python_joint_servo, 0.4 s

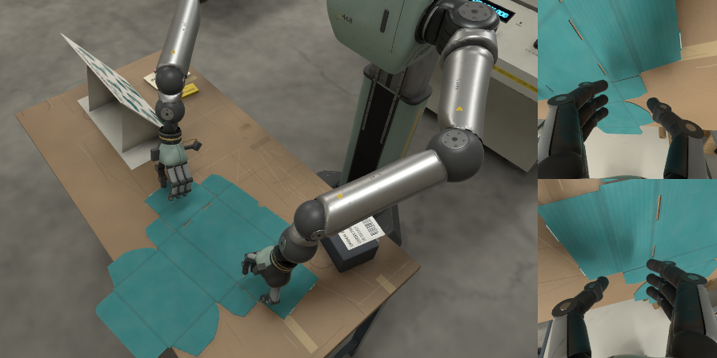R joints 88 28 -116 73 -38 1 45, 706 -135 79, 34 27 -90, -10 96 25, 55, tips 0 -37 145, 23 35 147, 0 36 147, -23 36 147. L joints 84 38 -104 65 -53 10 12, 696 257 95, 22 -27 -94, 34 92 -19, 56, tips 0 38 145, 23 -36 147, 0 -36 147, -23 -36 147. Torso joints 793. Base. Camera 956 595 1053, -40 -47 -79, -77 64 1
right.servo_j([1.537, 0.481, -2.027, 1.274, -0.664, 0.022, 0.793])
right.gripper.move(0.055)
right.move_thumb(0.000, -0.037, 0.145)
right.move_index(0.023, 0.035, 0.147)
right.move_middle(0.000, 0.036, 0.147)
right.move_ring(-0.023, 0.036, 0.147)
left.servo_j([1.472, 0.656, -1.808, 1.132, -0.930, 0.182, 0.210])
left.gripper.move(0.056)
left.move_thumb(0.000, 0.038, 0.145)
left.move_index(0.023, -0.036, 0.147)
left.move_middle(0.000, -0.036, 0.147)
left.move_ring(-0.023, -0.036, 0.147)
torso.move(0.793)
base.move(0.000, 0.000, 0.000)

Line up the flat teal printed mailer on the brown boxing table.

right.servo_j([1.479, 0.239, -2.084, 0.840, -0.590, 0.262, 0.632])
right.gripper.move(0.056)
right.move_index(0.023, 0.036, 0.147)
right.move_middle(0.000, 0.037, 0.147)
right.move_ring(-0.023, 0.037, 0.147)
left.servo_j([1.395, 0.595, -1.730, 1.042, -0.917, 0.088, 0.481])
left.move_thumb(0.000, 0.037, 0.145)
left.move_index(0.023, -0.036, 0.146)
left.move_middle(0.000, -0.036, 0.146)
left.move_ring(-0.023, -0.036, 0.146)
torso.move(0.794)
